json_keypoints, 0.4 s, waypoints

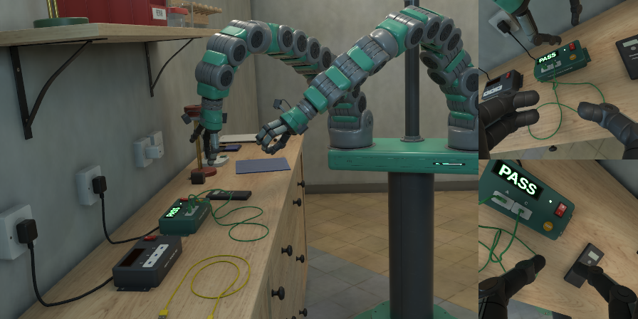R 730 -466 970, -8 -23 -97, -65 -73 23, 71, tips 0 -24 146, 12 103 128, -12 25 147. L 709 -303 988, 39 -68 -62, -88 -8 -47, 40, tips 0 29 130, 12 -28 131, -12 -28 131. Camera 1986 240 1279, -88 -42 -22, -42 91 -8
{"right": {"points": [739.8, -438.5, 1086.3, 759.6, -433.1, 959.6, 700.4, -499.2, 980.4], "thumb": [0.0, -24.1, 145.6], "index": [11.5, 103.5, 128.4], "middle": [-11.5, 24.8, 146.8]}, "left": {"points": [662.5, -221.3, 1062.5, 682.8, -305.6, 974.2, 735.9, -300.7, 1002.3], "thumb": [0.0, 29.4, 129.6], "index": [11.5, -27.9, 130.7], "middle": [-11.5, -28.1, 130.7]}}

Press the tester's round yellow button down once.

{"done": true}
